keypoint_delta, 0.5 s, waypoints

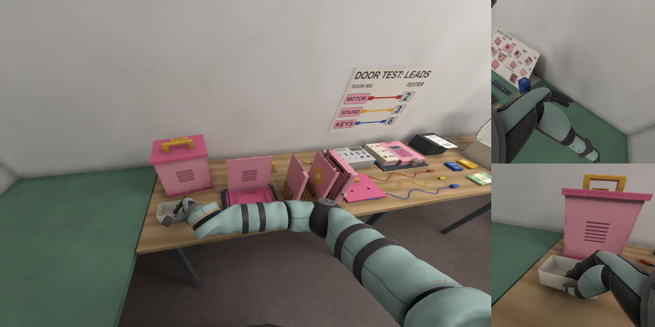R -212 494 288, -64 76 -6, -9 0 100, 0, tips 13 32 105, 21 43 106, 5 44 105. L -481 118 111, -58 50 64, 55 -33 77, 81, tips 13 10 103, 18 -89 104, 3 -89 105. Base. Head -10 32. Camera 528, 2 66 75, 100 -3 0

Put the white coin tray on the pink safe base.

R499475500500500499500500499t502510497i498494498m499495498 L500500500 B500500500
